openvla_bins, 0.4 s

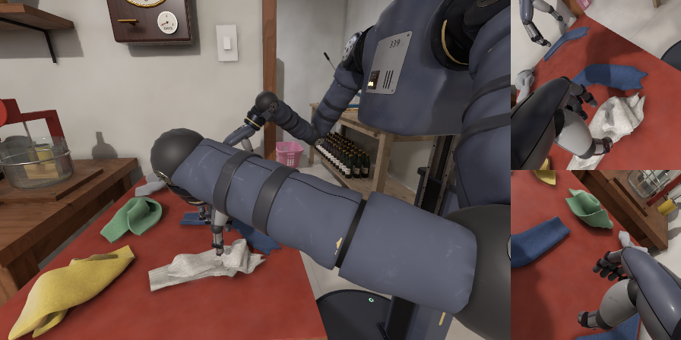R -59 -12 761, 2 94 35, -98 9 -18, 66, tips 15 6 124, 21 87 125, 4 87 125, -12 88 121, -27 88 110. L -62 130 457, 2 94 35, -11 35 -93, 35, tips 15 -12 124, 15 -81 126, 7 -43 74, -10 -40 66, -22 -39 60. Base. Camera 1161, -3 -94 -35

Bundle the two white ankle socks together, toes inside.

128 128 128 128 128 128 176 128 128 128 128 128 128 128 128 128 128 128 128 128 128 128 160 122 122 127 110 121 108 128 130 128 128 126 128 128 128 128 128 128 128 128 128 128 128 128 128
